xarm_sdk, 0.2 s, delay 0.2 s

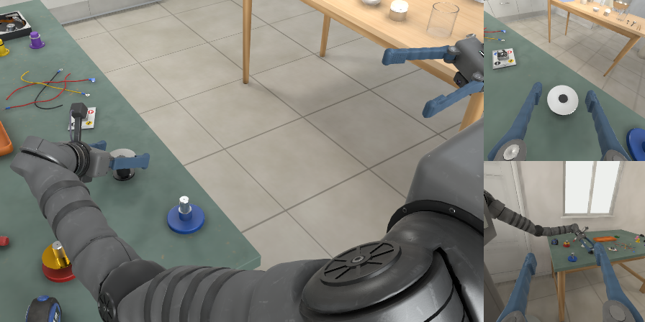R 353 -243 294, 34 94 -7, 93 -32 18, 124. L 755 141 54, 39 -72 -57, -88 -48 0, 95. Camera -47 457 757, 58 -48 -66, -62 -78 1
right.set_servo_cartesian([353.4, -242.7, 293.6, 111.4, -79.0, 139.1])
right.set_gripper_position(850)
left.set_servo_cartesian([754.8, 140.6, 53.9, 179.6, -55.4, -61.0])
left.set_gripper_position(651)

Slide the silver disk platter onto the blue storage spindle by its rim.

right.set_servo_cartesian([353.4, -242.7, 293.7, 111.2, -79.0, 139.3])
left.set_servo_cartesian([755.8, 138.3, 49.1, 179.8, -55.4, -60.6])
left.set_gripper_position(377)
